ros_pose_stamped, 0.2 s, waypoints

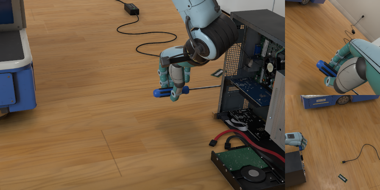R 443 610 95, -18 6 -98, -98 -8 18, 18, tips 18 38 148, 25 75 149, 4 73 150, -14 71 144, -33 71 130. Camera 1283 236 573, -83 29 -47, 32 95 3
pose: {position: {x: 0.4426, y: 0.6097, z: 0.0950}, orientation: {x: 0.728, y: -0.679, z: -0.088, w: 0.042}}
gripper: {position: 0.0182}
thumb: {thumb_x: 0.0185, thumb_y: 0.0380, thumb_z: 0.1478}
index: {index_x: 0.0247, index_y: 0.0746, index_z: 0.1490}
middle: {middle_x: 0.0038, middle_y: 0.0734, middle_z: 0.1495}
ring: {ring_x: -0.0141, ring_y: 0.0709, ring_z: 0.1444}
little: {little_x: -0.0326, little_y: 0.0712, little_z: 0.1299}

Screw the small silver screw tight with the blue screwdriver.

pose: {position: {x: 0.4427, y: 0.6089, z: 0.0945}, orientation: {x: 0.728, y: -0.679, z: -0.088, w: 0.042}}
gripper: {position: 0.0035}
thumb: {thumb_x: 0.0174, thumb_y: 0.0540, thumb_z: 0.1438}
index: {index_x: 0.0247, index_y: 0.0662, index_z: 0.1468}
middle: {middle_x: 0.0043, middle_y: 0.0676, middle_z: 0.1475}
ring: {ring_x: -0.0142, ring_y: 0.0698, ring_z: 0.1445}
little: {little_x: -0.0325, little_y: 0.0712, little_z: 0.1299}
